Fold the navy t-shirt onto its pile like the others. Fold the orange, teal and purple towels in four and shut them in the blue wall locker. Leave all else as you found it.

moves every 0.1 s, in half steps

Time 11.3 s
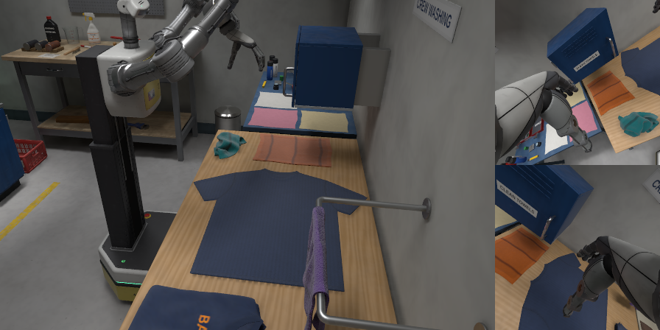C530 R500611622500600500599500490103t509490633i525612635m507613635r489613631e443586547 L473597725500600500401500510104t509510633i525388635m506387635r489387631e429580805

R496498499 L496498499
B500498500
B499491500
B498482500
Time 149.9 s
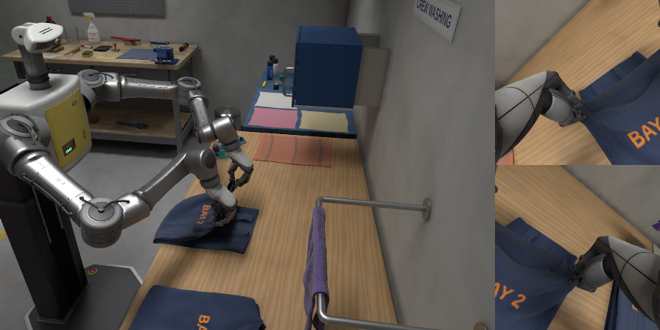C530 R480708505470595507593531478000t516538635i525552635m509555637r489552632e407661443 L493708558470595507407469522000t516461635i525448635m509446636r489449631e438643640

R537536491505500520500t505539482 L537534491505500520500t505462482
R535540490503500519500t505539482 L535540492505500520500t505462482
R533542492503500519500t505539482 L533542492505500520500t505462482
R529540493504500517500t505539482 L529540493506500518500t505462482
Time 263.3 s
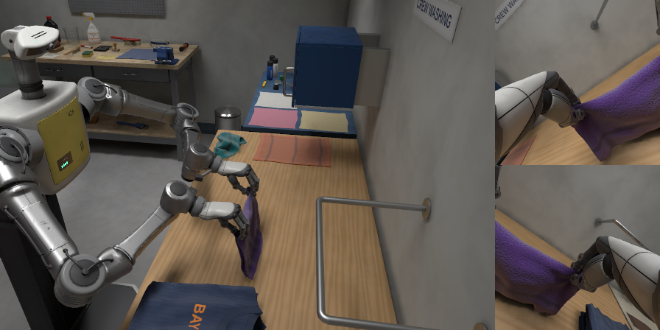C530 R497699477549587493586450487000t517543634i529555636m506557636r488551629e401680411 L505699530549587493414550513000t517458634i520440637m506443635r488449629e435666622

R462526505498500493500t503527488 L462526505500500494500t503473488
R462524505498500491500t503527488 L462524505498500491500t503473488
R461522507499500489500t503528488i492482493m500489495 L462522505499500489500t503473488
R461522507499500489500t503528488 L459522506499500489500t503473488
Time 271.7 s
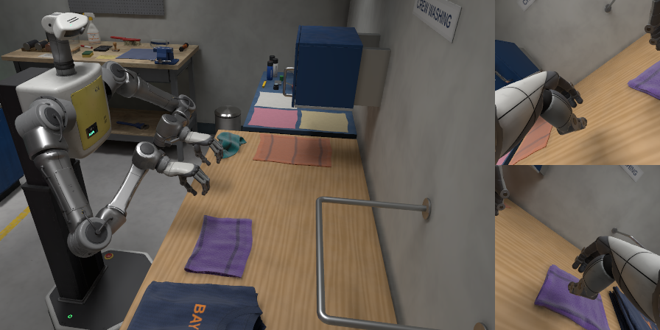C530 R459701542542591494589457486029t515528634i524573635m507574635r488574631e384697469 L467701596542590493411543514031t515473634i525426635m506426635r488426631e423681686

B492572499
B492571499
B492569499
B492566499
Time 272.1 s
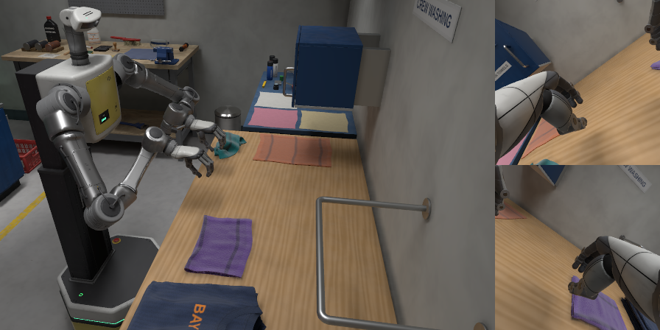C530 R461701573542591493589458485029t515528634i524573635m507574635r488574631e385697500 L469701626542591493411543514031t515473634i525426635m506426635r488426631e424681716

B492563499
B493559499
B494554499
B495548499
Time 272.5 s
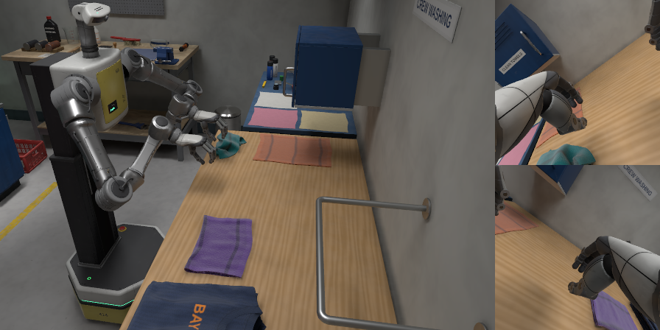C530 R461701598542591493589457485029t515528634i524573635m507574635r488574631e385697525 L470701651542590493411543515031t515473634i525426635m506426635r488426631e426681742

B496541500
B496534500
B497526499
B498518499
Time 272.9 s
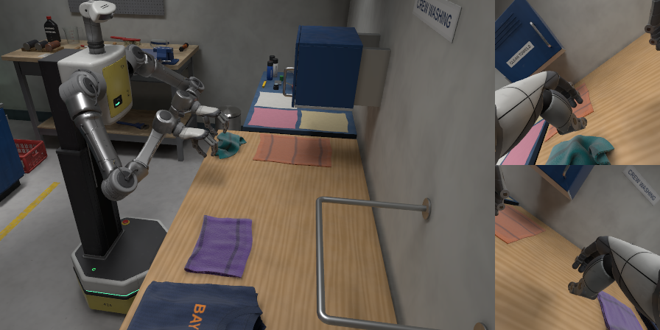C530 R462701611542591493589457485029t515528634i524573635m507574635r488574631e385697540 L470701664542590493411543515031t515473634i525426635m506426635r488426631e427681757

B499510500
hold
hold
hold
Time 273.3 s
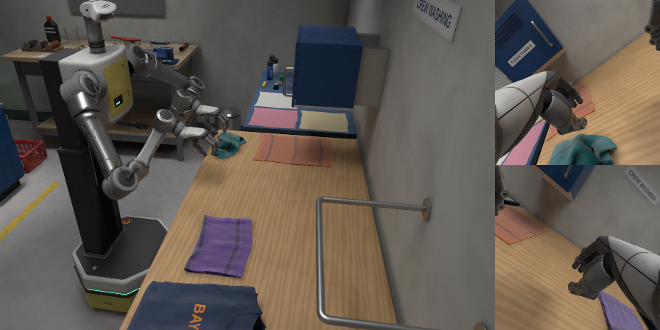C530 R462701612542591493589458485029t515528634i524573635m507574635r488574631e386697543 L470701665542591493411543515031t515473634i525426635m506426635r488426631e427681759

hold
hold
hold
R498490500e500490500 L498490500e500490500
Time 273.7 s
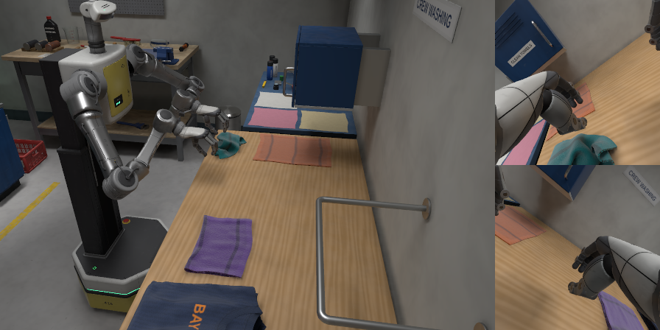C530 R462701612542591493589458485029t515528634i524573635m507574635r488574631e386697543 L470701665542591493411543515031t515473634i525426635m506426635r488426631e427681760

R498474500e500476500 L498474500e500476500
R498458500e502462500 L498458500e502460499
R498448500e506456501 L496448499e504454499
R498446500e506454501 L498446500e504454499
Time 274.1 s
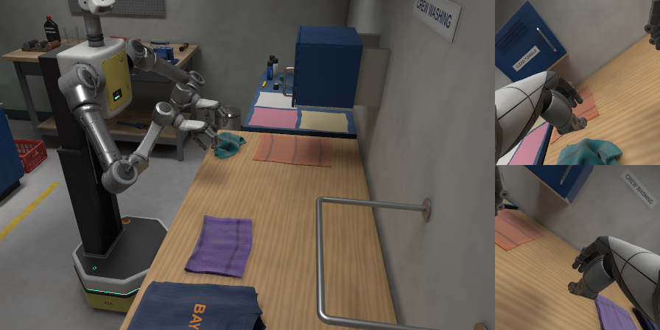C530 R462692612542590493589457485029t515528634i524573635m507574635r488574631e386690543 L470692665542590493411543515031t515473634i525426635m506426635r488426631e427674759

R498452501e504456501 L498452500e502456499
R498458501e500458500 L498456500e500458500
R498468500e497458497 L498466500e498460501
R496482499e495470497 L498480500e496472501
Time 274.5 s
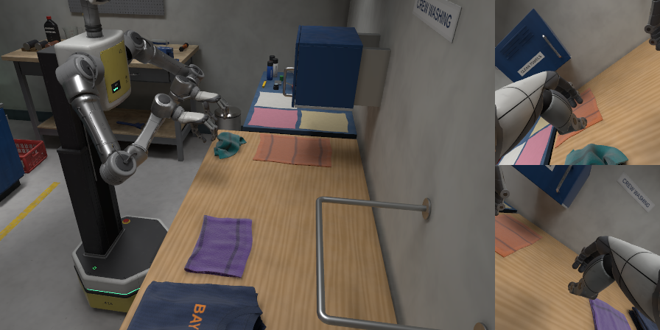C530 R462684612542591493589458485029t515528634i524573635m507574635r488574631e386681543 L471684665542590493411543515031t515473634i525426635m506426635r488426631e427665759

hold
hold
R500498500
hold
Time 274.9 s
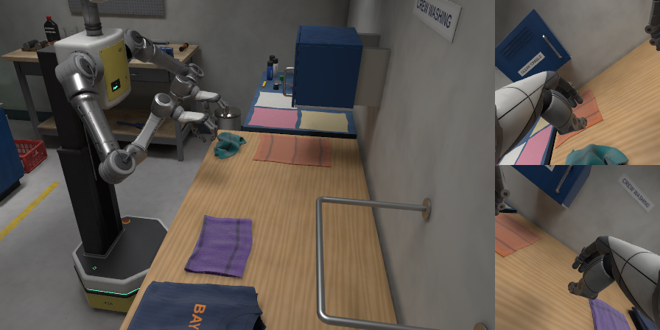C530 R462684612542591493589458485029t515528634i524573635m507574635r488574631e386679543 L471684665542591493411542515031t515473634i525426635m506426635r488426631e427664759

Rt500498500i500502500m500501500r500502500 Lt500502500i500498500m500498500r500498500
R500498508500498502500 L498498508t499505500i500494500m500495500r500495500
R503502521499494504500 L498498516500502500500t499508500i500491500m500492500r500491500
R512508544500490508500 L501498535500504502500t499508500i500492500m500492500r500492500
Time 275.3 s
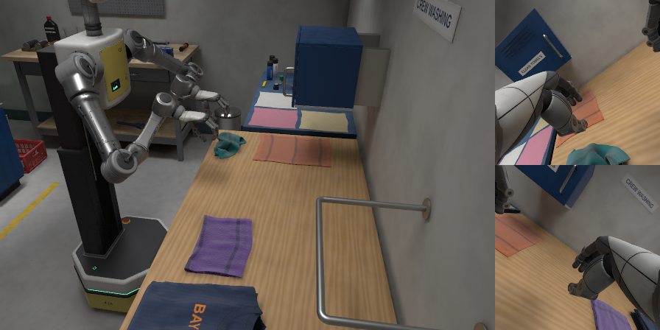C530 R463685615540591494591460488033t515526634i524575635m507575635r488576631e387679544 L471684667542591493411542516043t514479634i525419635m507420635r488419631e426663761

R518514566499484512500 L507498555500504502500t499505500
R522522584499478514500e549494543 L511500573501506502500e465446580
R524528593500474516500e552490546 L513500582501508502500e459430591
R525534591501474519500e548490547 L514498586499508504500e450424591
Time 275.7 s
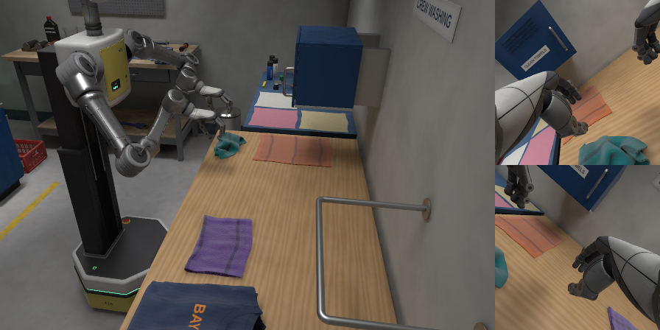C530 R468690633530596499595470503033t515526634i524575635m507575635r488576631e397679554 L473684683539592491411540520050t513482634i525416635m507416635r488416631e418653778

R524538586501474519500e544490546 L515498588499506504500e444422583
R519542579499474518500 L517498589501506502500e444418575
R518546575499472518500 L517498589501508502500
R515550570500476516500 L517500589501510504500
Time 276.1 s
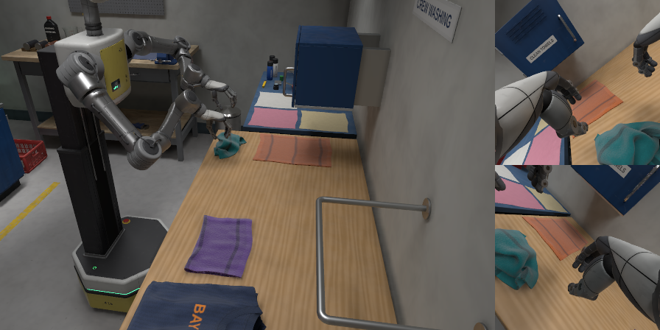C530 R472700651515599502596485522033t515526634i524575635m507575635r488576631e405677563 L477684703536593490411538526050t513482634i525416635m507416635r488416631e406635794

R515552564500482515500 L518504591501512502500
R512560559499486514500 L522508594500514502500
R511566554497488512500 L524512595500516502500e452436527
R509568548498490510500 L524514586501516502500
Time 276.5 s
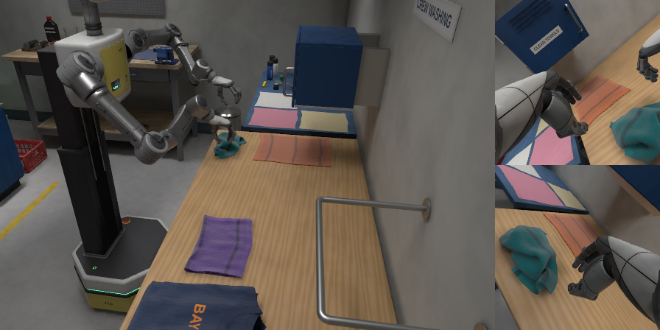C530 R475714664505600501595495532033t515526634i524575635m507575635r488576631e410677574 L482687723533593487414536535050t513482634i525416635m507416635r488416631e394619803

R505562536498492510500e509500537 L520514575501514502500
R502546523499494506500 L515510555500510502500
R501530513501496504500 L508506535500506502500
R499514506 L502502515
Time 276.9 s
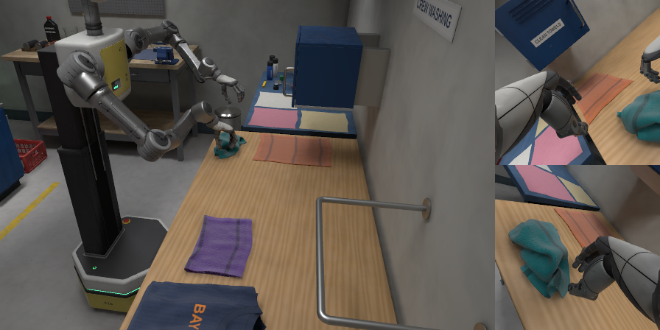C530 R476723669500600500593500535033t515526634i524575635m507575635r488576631e411677580 L486689734531594485416534541050t513482634i525416635m507416635r488416631e389615804

hold
hold
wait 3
L497498497
R497498497
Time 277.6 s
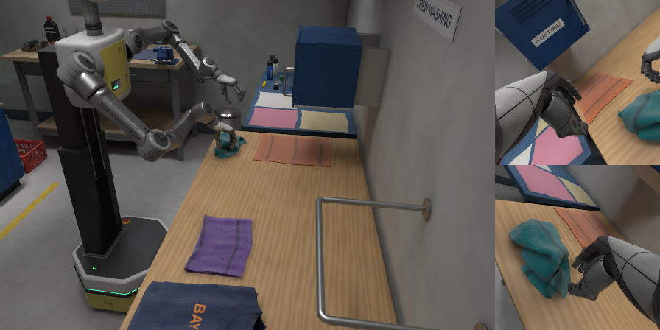C530 R476723669500600500594500535033t515526634i524575635m507575635r488576631e411678580 L486689734531594485416534541050t513482634i525416635m507416635r488416631e389616805

hold
R499498498
hold
R498500500
R499508504
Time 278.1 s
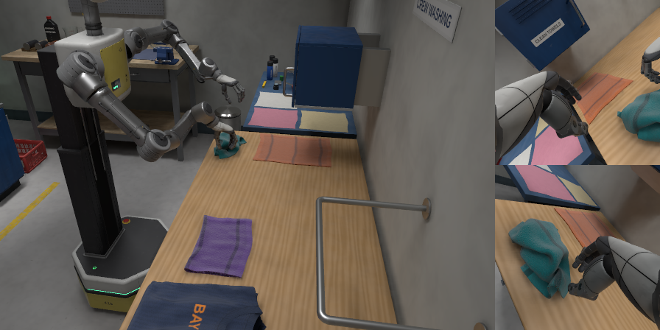C530 R476724669500600500594500535033t515526634i524575635m507575635r488576631e410678580 L486689734531594485416534541050t513482634i525416635m507416635r488416631e389616805

R499518506
R498528508
R499534506
R499536504
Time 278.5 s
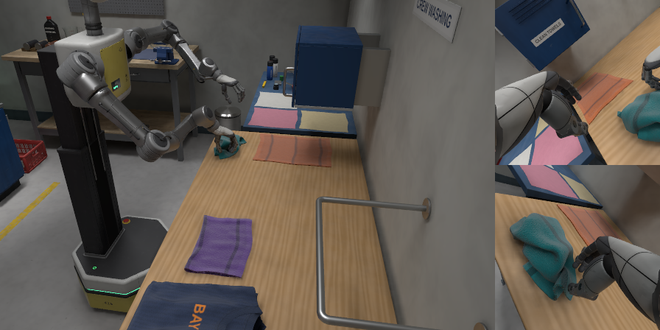C530 R476730671500600500594500535033t515526634i524575635m507575635r488576631e409679583 L486689734531594485416534541050t513482634i525416635m507416635r488416631e389616805

R498534500
R499526498
R497518497
R496508499
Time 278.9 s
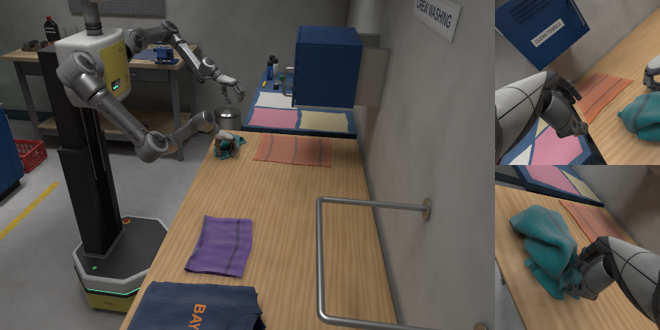C530 R476735670500600500594500535032t515526634i524575635m506575635r488576631e407681584 L486689734531594485416534541050t513482634i525416635m507416635r488416631e389616805

Ri500501500
Rt500504500i500499500m500499500r500496500
Rt500508499i500497500m500498500r500495500
Rt501514497i500493499m500496499
